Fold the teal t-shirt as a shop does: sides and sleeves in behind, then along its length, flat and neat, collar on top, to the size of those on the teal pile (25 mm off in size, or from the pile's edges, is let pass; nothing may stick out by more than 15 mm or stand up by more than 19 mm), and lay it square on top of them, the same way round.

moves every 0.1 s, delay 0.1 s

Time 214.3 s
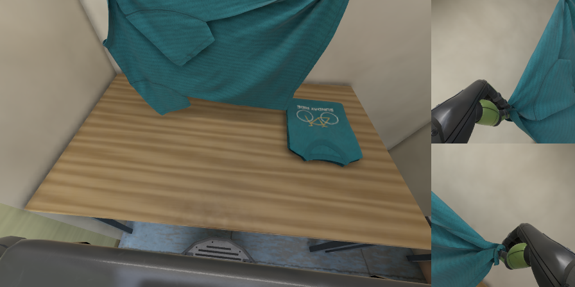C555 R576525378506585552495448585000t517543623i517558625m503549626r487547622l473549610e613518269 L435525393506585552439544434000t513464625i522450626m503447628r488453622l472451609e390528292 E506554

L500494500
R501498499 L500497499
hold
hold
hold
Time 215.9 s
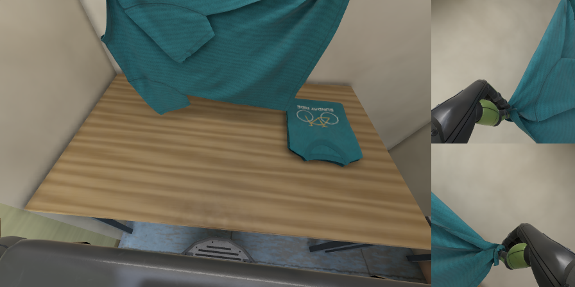C555 R577523379506585553495447585000t517543623i517558625m503549626r487547622l473549610e613518269 L435523394505585553440545434000t512464625i522450626m503447628r488453622l472451609e390527293 E506554

B502511500
B506524501
B508534501
B507534501
R493498500 B505524501
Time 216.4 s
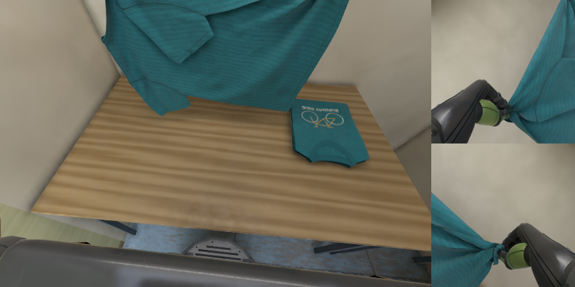C555 R576523380505585553495447585000t517543623i517558625m503549626r487547622l473549610e609518271 L434523394505585553439545434000t512464625i522450626m503447628r488453622l472451609e387527294 E506554

hold
hold
hold
hold
hold
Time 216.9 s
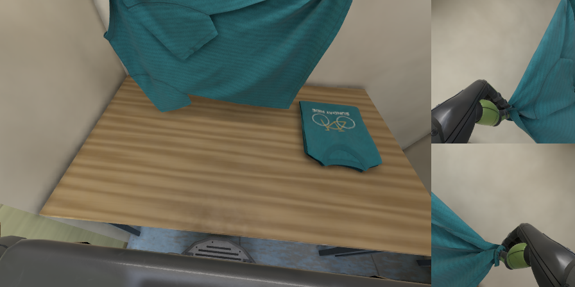C555 R578523378505584553495447585000t517543623i517558625m503549626r487547622l473549610e612518269 L437522394505584553439545435000t512464625i522450626m503447628r488453622l472451609e390527293 E506554

R488498503499500499500
hold
hold
R504499496
hold
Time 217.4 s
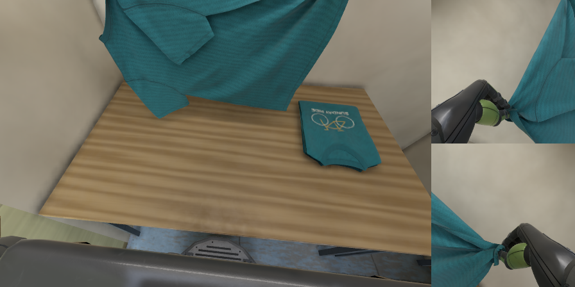C555 R577523379506585552495448585000t517543623i517558625m503549626r487547622l473549610e614518269 L435523394506585553440545434000t512464625i522450626m503447628r488453622l472451609e391527292 E506554

R503499498 L503498498
hold
hold
hold
hold
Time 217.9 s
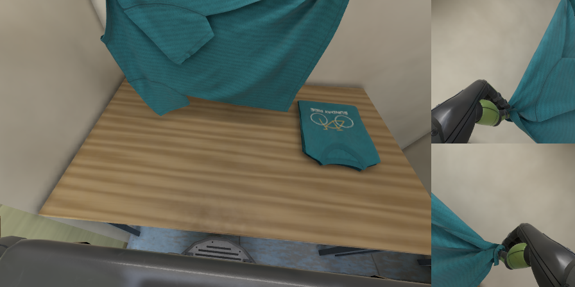C555 R577523379506585553495448585000t517543623i517558625m503549626r487547622l473549610e612518270 L435523394505585553440545434000t512464625i522450626m503447628r488453622l472451609e390527293 E506554

hold
hold
hold
hold
hold
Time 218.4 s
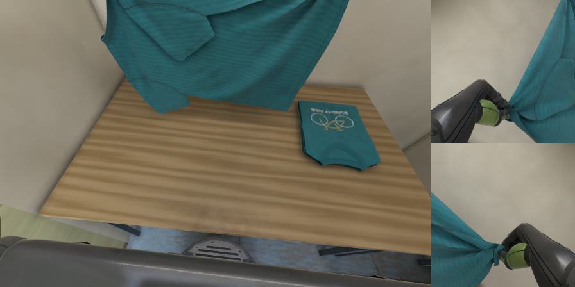C555 R577523379506585553495448585000t517543623i517558625m503549626r487547622l473549610e612518270 L435523394505585553440545434000t512464625i522450626m503447628r488453622l472451609e390527293 E506554

hold
hold
hold
hold
hold
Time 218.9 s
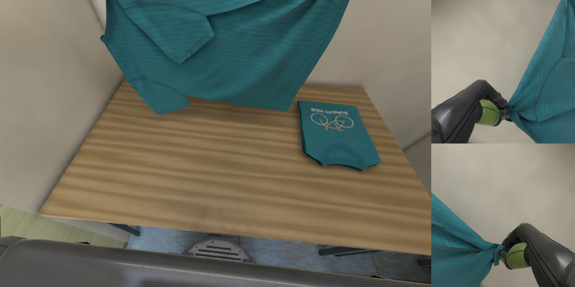C555 R577523379506585553495448585000t517543623i517558625m503549626r487547622l473549610e612518270 L435523394505585553440545434000t512464625i522450626m503447628r488453622l472451609e390527293 E506554

hold
hold
hold
hold
hold
